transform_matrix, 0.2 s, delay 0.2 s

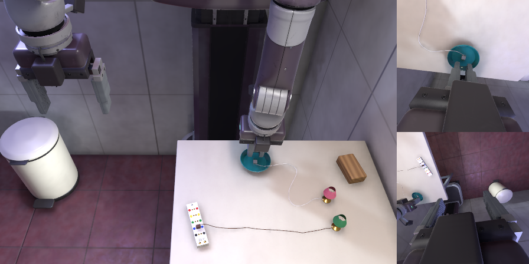R 471 -303 303, 0 0 -100, 0 -100 0, 94. L 362 44 37, -19 1 -98, -5 -100 0, 16. Camera 879 -89 703, -65 -1 -76, -1 100 -1
right matrix: 1.000 0.000 -0.002 0.471 0.000 -1.000 0.001 -0.303 -0.002 -0.001 -1.000 0.303; gripper: 0.094
left matrix: 0.981 -0.051 -0.186 0.362 -0.051 -0.999 0.006 0.044 -0.186 0.003 -0.983 0.037; gripper: 0.016

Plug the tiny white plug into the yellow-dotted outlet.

right matrix: 1.000 0.000 -0.001 0.471 0.000 -1.000 0.000 -0.303 -0.001 0.000 -1.000 0.303
left matrix: 0.981 -0.060 -0.187 0.362 -0.059 -0.998 0.009 0.046 -0.187 0.002 -0.982 0.026
